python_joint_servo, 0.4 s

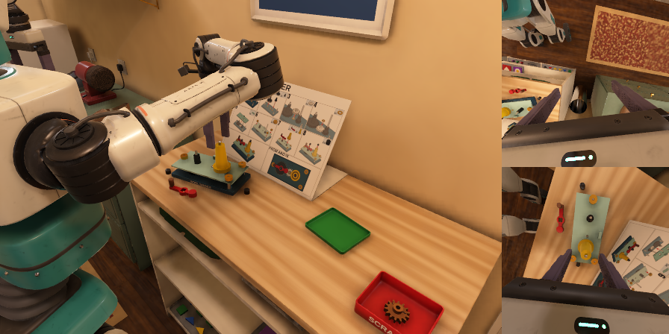R joints 103 26 -102 81 -78 85 -35, 525 -131 997, 0 0 -100, 100 -2 0, 67. L joints -12 118 29 110 121 -94 32, 362 369 1133, 0 0 -100, 0 100 0, 128. Torso joints 391. Base. Camera -193 -625 1454, 74 40 -54, 46 -89 -3
right.servo_j([1.796, 0.459, -1.786, 1.422, -1.354, 1.485, -0.615])
right.gripper.move(0.067)
left.servo_j([-0.208, 2.058, 0.506, 1.928, 2.110, -1.634, 0.551])
left.gripper.move(0.128)
torso.move(0.391)
base.move(0.000, 0.000, 0.000)

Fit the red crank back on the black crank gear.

right.servo_j([1.815, 0.438, -1.805, 1.631, -1.357, 1.427, -0.395])
right.gripper.move(0.042)
left.servo_j([-0.209, 2.058, 0.506, 1.928, 2.109, -1.632, 0.551])
